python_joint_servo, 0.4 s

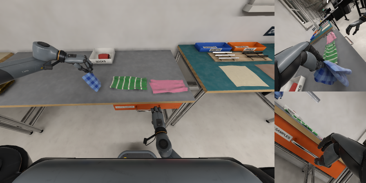R joints -30 31 -41 114 -91 -38 104, 392 -111 765, 65 0 -76, 76 2 65, 36, tips 17 21 123, 26 73 125, 6 73 124, -15 73 121. L joints 68 83 -87 74 -15 63 81, 595 307 975, 10 -29 -95, -27 91 -31, 0, tips 16 -37 124, 24 -51 125, 6 -50 124, -13 -48 121. Torso joints 612. Base. Head 0 52. Camera 125 0 1360, 62 0 -79, 0 -100 0
right.servo_j([-0.530, 0.538, -0.714, 1.988, -1.580, -0.667, 1.815])
right.gripper.move(0.036)
right.move_thumb(0.017, 0.021, 0.123)
right.move_index(0.026, 0.073, 0.125)
right.move_middle(0.006, 0.073, 0.124)
right.move_ring(-0.015, 0.073, 0.121)
left.servo_j([1.186, 1.452, -1.526, 1.287, -0.260, 1.099, 1.417])
left.gripper.move(0.000)
left.move_thumb(0.016, -0.037, 0.124)
left.move_index(0.024, -0.051, 0.125)
left.move_middle(0.006, -0.050, 0.124)
left.move_ring(-0.013, -0.048, 0.121)
torso.move(0.612)
base.move(0.000, 0.000, 0.000)
head.move(-0.002, 0.908)

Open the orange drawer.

right.servo_j([-0.419, 0.615, -0.764, 1.820, -1.883, -0.837, 2.218])
right.move_middle(0.006, 0.074, 0.124)
left.move_thumb(0.019, -0.055, 0.117)
left.move_index(0.023, -0.039, 0.121)
left.move_middle(0.006, -0.046, 0.122)
left.move_ring(-0.012, -0.048, 0.120)
head.move(0.000, 0.908)
